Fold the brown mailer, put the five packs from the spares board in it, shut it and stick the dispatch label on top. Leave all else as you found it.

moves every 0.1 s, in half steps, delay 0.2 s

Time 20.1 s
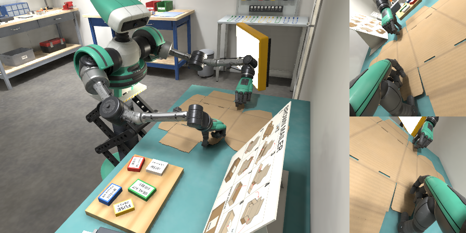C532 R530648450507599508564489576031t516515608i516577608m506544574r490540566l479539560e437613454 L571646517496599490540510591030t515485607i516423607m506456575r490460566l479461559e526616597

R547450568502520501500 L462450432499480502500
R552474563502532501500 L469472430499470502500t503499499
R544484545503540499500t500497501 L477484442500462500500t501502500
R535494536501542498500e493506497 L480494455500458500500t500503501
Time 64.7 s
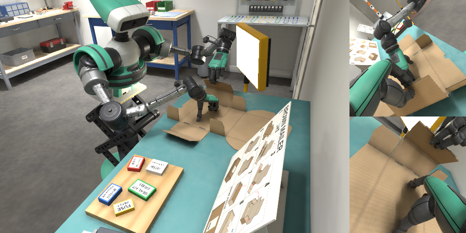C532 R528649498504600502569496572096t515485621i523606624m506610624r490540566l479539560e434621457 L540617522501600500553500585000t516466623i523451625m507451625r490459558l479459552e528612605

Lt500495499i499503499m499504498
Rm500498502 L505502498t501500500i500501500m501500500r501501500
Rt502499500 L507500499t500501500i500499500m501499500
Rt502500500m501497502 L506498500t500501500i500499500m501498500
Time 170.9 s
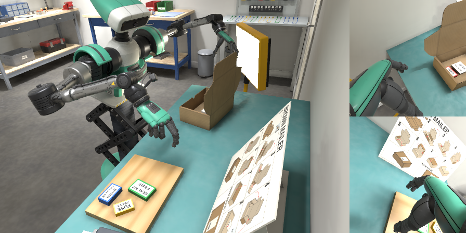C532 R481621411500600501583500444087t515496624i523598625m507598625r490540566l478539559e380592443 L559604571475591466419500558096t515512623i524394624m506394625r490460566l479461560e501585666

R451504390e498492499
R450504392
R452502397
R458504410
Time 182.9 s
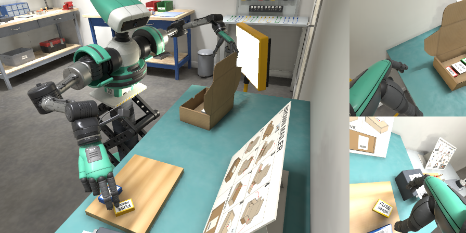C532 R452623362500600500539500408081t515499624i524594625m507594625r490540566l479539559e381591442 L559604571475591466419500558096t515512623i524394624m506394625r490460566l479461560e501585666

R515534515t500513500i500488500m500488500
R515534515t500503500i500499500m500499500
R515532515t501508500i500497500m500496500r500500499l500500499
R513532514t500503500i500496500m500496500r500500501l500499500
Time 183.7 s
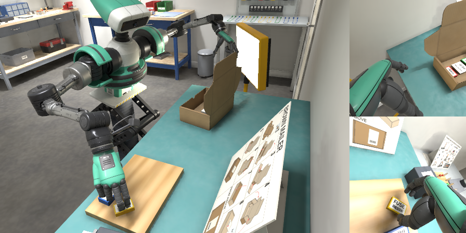C532 R457636368500600500540500408051t515515624i524580625m506580625r490540566l478539560e380593443 L559604571475591466419500559096t515512623i524394624m506394625r490460566l479461560e501585666

R500546500t500499500i500499500m500499500r500501500l501500500
R498524499r500500501
hold
R499504502
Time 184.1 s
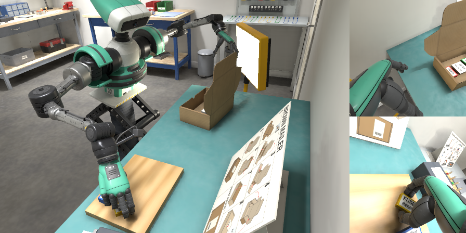C532 R458644368500600500540500408046t515518624i524578625m506578625r490540566l479539559e380595443 L559604571475591466419500559096t515512623i524394624m506394625r490460566l479461560e501585666

Rt499496501
Rt500495501
Rt500494501
Rt500504500i500494500m500494500
Rt500510500i500489500m500489500
Rt500511500i500488500m500488500
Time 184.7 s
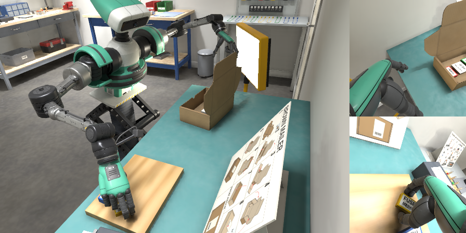C532 R458644368500600500540500408046t515518624i524579625m506579625r490540566l479539560e380595443 L559604571475591466419500558096t515512623i524394624m506394625r490460566l479461560e501585666

R499504497t500512500i500488500m500488500
Ri500495500m500493500
Rt500507498i500499499m500499499
Rt501515496i499497498m499497497r500500497l500500498
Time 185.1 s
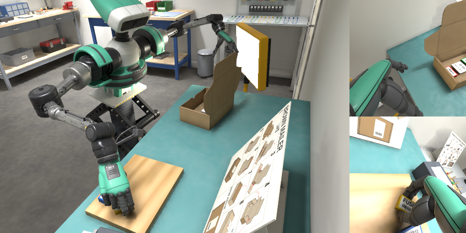C532 R458643369500600500540500408032t515520626i524567626m507567626r490540566l479539560e380595443 L559604571475591465419500559096t515512623i524394624m506394625r490460566l479461560e501585666

Rt502521494i499494497m499494496l500500497
Rt502521495i499493498r500500497l501500497
Rt501520495i499492498m500492498r500500497l501501497
Rr500500497
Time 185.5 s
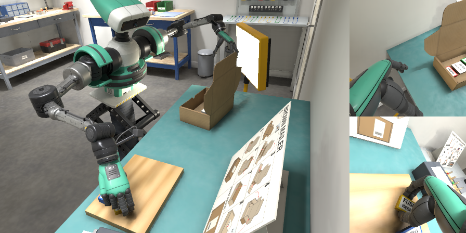C532 R458644369500600501540501408031t515522625i524567625m506567625r490540564l479539557e380595443 L559604571475591465419500559096t515512623i524394624m506394625r490460566l479461560e501585666

Rr500500497l500500498
R501502498r500500497l500500498
hold
Rr500501497l500501498
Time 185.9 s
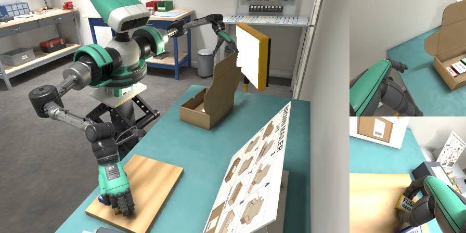C532 R458644369500600501540501408030t515522625i524567625m506567625r490540559l479540554e380595443 L559604571475591465419500558096t515512623i524394624m506394625r490460566l479461560e501585666

hold
R499476497
R498432499r499501499l500501499
R502400505
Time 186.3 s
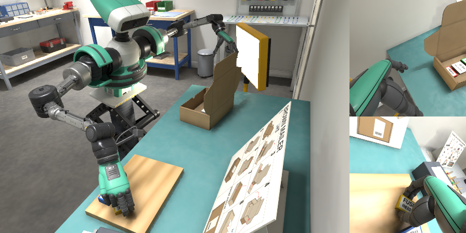C532 R458643368500600501540501408030t515522624i524567625m506567625r490541557l479541552e380595443 L559604571475591466419500558096t515512623i524394624m506394625r490460566l479461560e501585666

R509398521498498499500
R524424547500496500500i499491498r500502499
R539458577500492500500
R552486598500488500500
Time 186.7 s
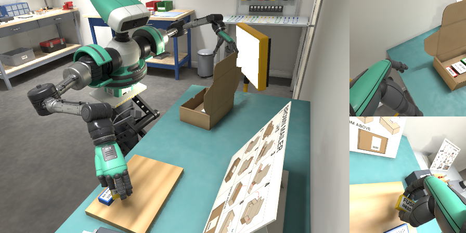C532 R461624374501600500542500409030t515522624i524567625m506567626r490542556l478541551e380592443 L559604571475591466419500558096t515512623i524394624m506394625r490460566l479461560e501585666

R555496606500486500500
R556496608502486501500e503494499
R556494608502488501500
R556494608502488501500
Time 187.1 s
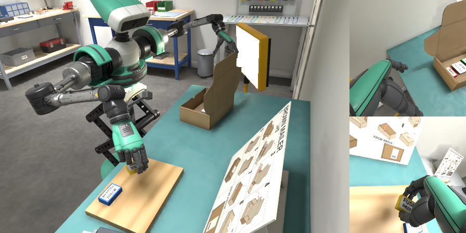C532 R470622392500600499549499413030t515522624i524567625m506567626r490543556l478541551e378592443 L559604571475591466419500559096t515512623i524394624m506394625r490460566l479461560e501585666

R556496608502486501500
R557496607502486501500
R557494607503486499500
R556496608503488499500e547498492
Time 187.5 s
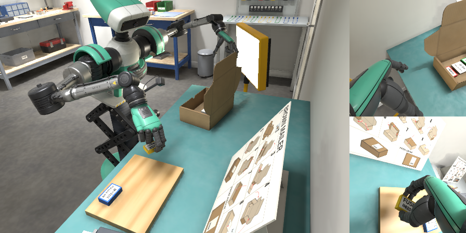C532 R482621416500600499557500418030t515522624i524567625m506567626r490543556l478541551e383592442 L559604571475591466419500559096t515512623i524394624m506394625r490460566l479461560e501585666

R554494608500488500500
R554494608500488500500
R554496608500486500500
R554498609502486501500
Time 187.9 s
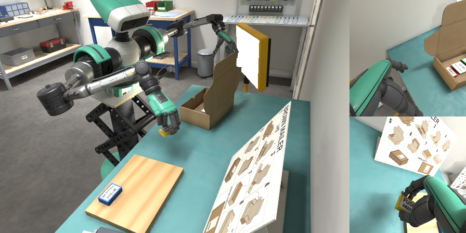C532 R493620438500600499564499423030t515522624i524567625m506568626r490543556l478541551e393592440 L559604571475591466419500558096t515512623i524394624m506394625r490460566l479461560e501585666

R554500609502488501500e575498501
R552500609500488500500e580496506
R552500609500488500500e582496511
R554502608502488501500m500491497e588500518
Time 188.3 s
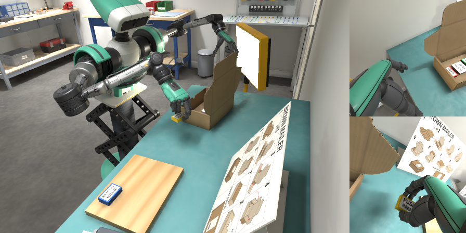C532 R503620460500600499570499429030t515522624i524567625m506568626r490543556l478541551e408592441 L559604571475591466419500558096t515512623i524394624m506394625r490460566l479461560e501585666

R560502604503488499500e593498526
R566506602501490498500e595500532
R569506599500492500500e598498541
R570506597500492500500e596498549
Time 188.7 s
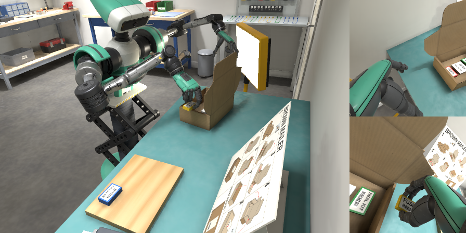C532 R513621478500600500575500434030t515522624i524567625m507567626r490543556l478541551e427592445 L559604571475591466419500558096t515512623i524394624m506394625r490460566l479461560e501585666

R570506597500492500500e590496555
R569508599501490498500e585498560
R569506599501492498500e580496567
R568514596501492498500e574498571
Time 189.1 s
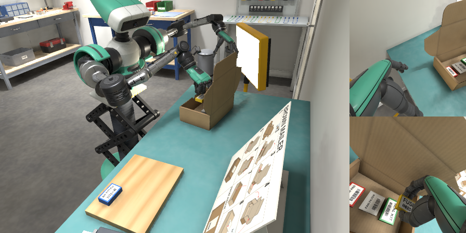C532 R527622497500600500578500438030t515522624i524567625m507567626r490543556l478541551e445591456 L559604571475591466419500558096t515512623i524394624m506394625r490460566l479461560e501585666

R566520591501492498500e565500573
R554544573
R534576547
R517594522
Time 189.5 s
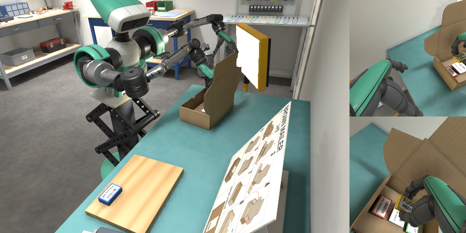C532 R540627515500600500581500442030t515522624i524567625m507567626r490543556l478541551e459591471 L559604571475591466419500558096t515512623i524394624m506394625r490460566l479461560e501585666

R507582505
R502554501
R498528499
R497510501
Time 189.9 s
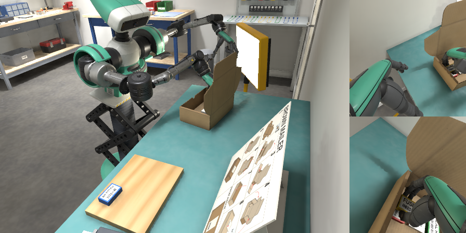C532 R542643518500600500581500442030t515522624i524567625m507567626r490543556l478541551e460599473 L559604571475591466419500559096t515512623i524394624m506394625r490460566l479461560e501585666

hold
hold
R501502498t501514497i499493498m499493497
Rt500505499i500498499m500497499
Rt500499500i500501500m500501500
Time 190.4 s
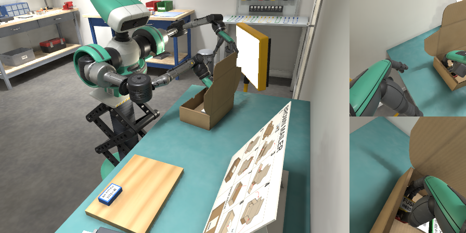C532 R542644518500600500581500442030t515522624i524567625m507567625r490543556l478541551e460600473 L559604571475591466419500558096t515512623i524394624m506394625r490460566l479461560e501585666

Rt500499500i500501500
Rt500498500i500502500m500502500
Rt500498500i500502500m500502500
Rt500494500i500506500m500507500r500499501l500499501
Rt500488500i500511500m500511500r500499502l500499504
Rt500486500i500510500r500498506l500499503
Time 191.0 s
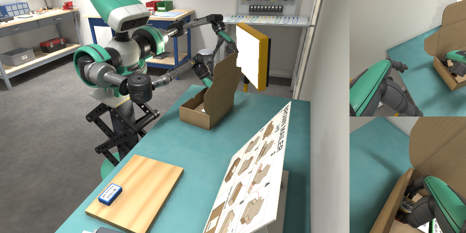C532 R542644518500600500581500442037t515520624i524571625m507572626r490543556l478541551e460600473 L559604571475591466419500559096t515512623i524394624m506394625r490460566l479461560e501585666

Rt500488500r500499504l501499506
Rt500497500m499502500r500497504l501499504
Rt500504500r500498503l501499504
Rr500499503
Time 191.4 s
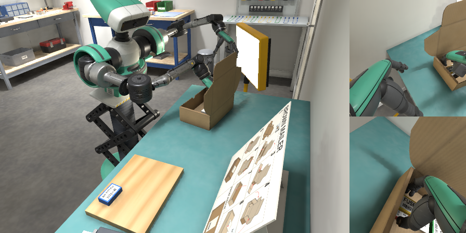C532 R542644518500600500581500442060t515506624i524581625m507581626r490540562l478539557e460600473 L559604571475591466419500559096t515512623i524394624m506394625r490460566l479461560e501585666

Rt500504500
R500490500
R500452500r500501501e504470500
R495412496r500501501
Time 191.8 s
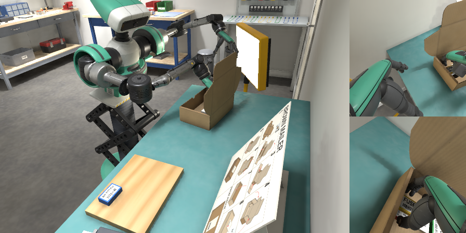C532 R542644518500600500581500442056t515511624i524581625m506581626r490539564l479539559e460600473 L559604571475591466419500559096t515512623i524394624m506394625r490460566l479461560e501585666

R477412473r500501501
R457440443r500500501
R440466416r500500501
R434476405e426494423
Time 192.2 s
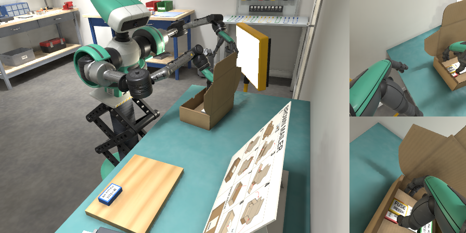C532 R540630515500600500581500442055t515512624i524581625m506582626r490540565l479539559e457593468 L559604571475591465419500559096t515512623i524394624m506394625r490460566l479461560e501585666

R428482402499498502500e417494424
R428482402e410496430
R428482402e406500439
R431480401e401498445
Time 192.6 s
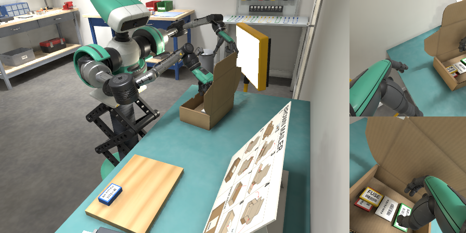C532 R527625497501600500582499442055t515512624i524581625m506582626r490540566l479539559e441593453 L559604571475591466419500559096t515512623i524394624m506394625r490460566l479461560e501585666

R428482402e399498455
R428484402e398498464
R431486401499498502500e393498470
R431496401e392500478
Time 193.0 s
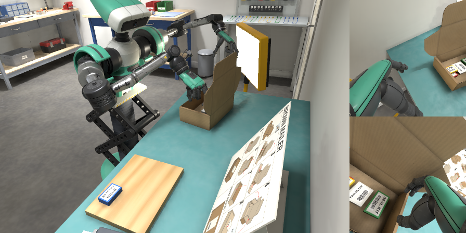C532 R513621477500600500582500443055t515512624i524581625m506582626r490540566l479539559e420592443 L559604571475591465419500559096t515512623i524394624m506394625r490460566l479461560e501585666

R432498400498496499500
R432500398
R432502400499496502500
R434502400
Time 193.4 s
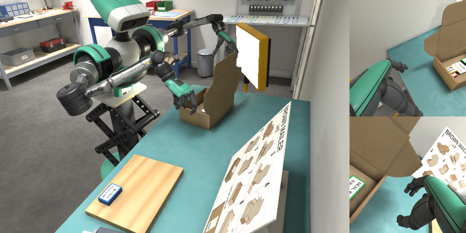C532 R500620458501600500583499445055t515512624i524581625m506582626r490540566l479539559e398593440 L559604571475591465419500559096t515512623i524394624m506394625r490460566l479461560e501585666

R434502398500496500500
R432502400500496500500
R430500399
R432502400499498502500
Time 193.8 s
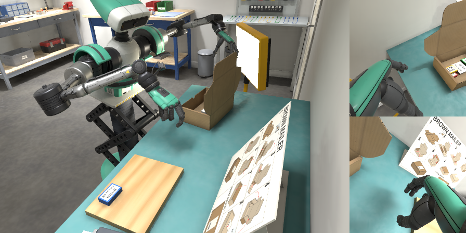C532 R485621435500600500585500447055t515512624i524581625m506582626r490540566l479539559e380592443 L559604571475591465419500559096t515512623i524394624m506394625r490460566l479461560e501585666

R432502400498496499500
R434502400498496499500
R432502400500496500500
R432502400499496502500
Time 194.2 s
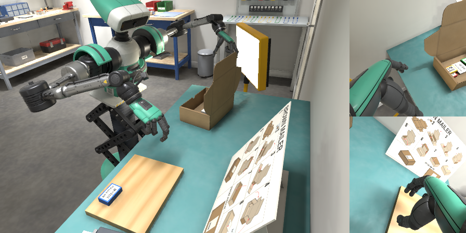C532 R471621415501600500586499449055t515512624i524581625m506582626r490540566l479539559e369590447 L559604571475591465419500559096t515512623i524394624m506394625r490460566l479461560e501585666

R432502400
R434502400
R434502400500496500500
R432502400
